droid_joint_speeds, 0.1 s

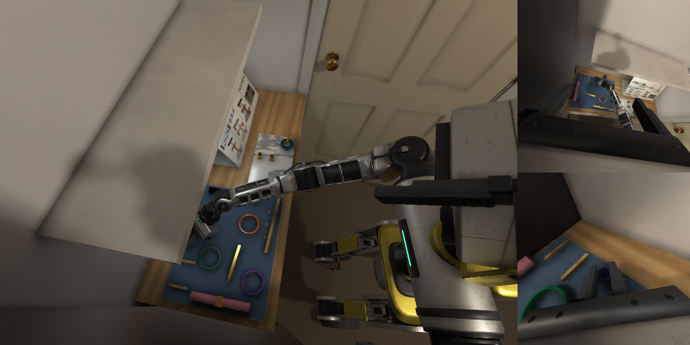R joints 48 8 -35 47 -117 35 -39, 691 -59 25, 65 55 -53, 64 -76 0, 21. L joints 152 26 -68 75 -73 108 57, 317 91 681, 69 -27 -67, -21 -96 16, 110. Torso joints 421. Base. Camera 413 122 887, 3 -47 -88, -100 -5 -1

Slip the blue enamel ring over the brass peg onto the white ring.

[-0.34, 0.49, 0.11, 1.09, -0.38, 0.38, 0.69, 0.86, 0.00, 0.00, 0.00, -0.03, -0.01, 0.00, -0.03, 0.00, -0.006, 0.000, 0.000, 0.00]
